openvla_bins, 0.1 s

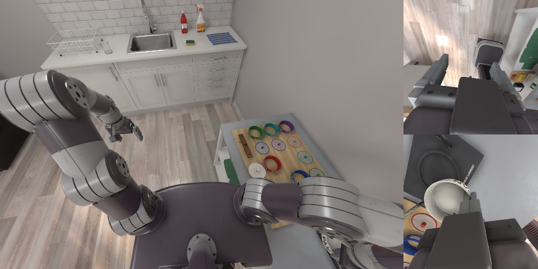R 547 491 546, 14 65 74, -60 66 -46, 5. L -357 19 673, 0 56 83, 100 -5 3, 94. Base. Camera 803, 0 -55 -83

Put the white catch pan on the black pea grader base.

141 132 130 130 129 128 0 128 128 128 128 128 128 255 128 128 128
